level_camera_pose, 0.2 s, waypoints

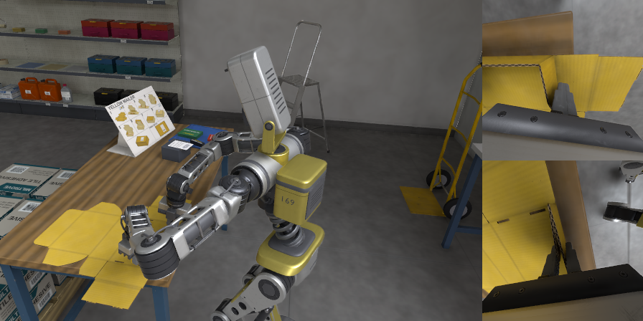R -239 880 1076, -17 98 4, 96 18 -22, 13. L -327 873 896, -14 98 12, -46 4 -89, 0. Base. Camera 1723, 1 48 88, 100 -3 0
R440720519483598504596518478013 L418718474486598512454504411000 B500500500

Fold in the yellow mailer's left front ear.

R440723519483598504596517478009 L420718484487598516443506418000
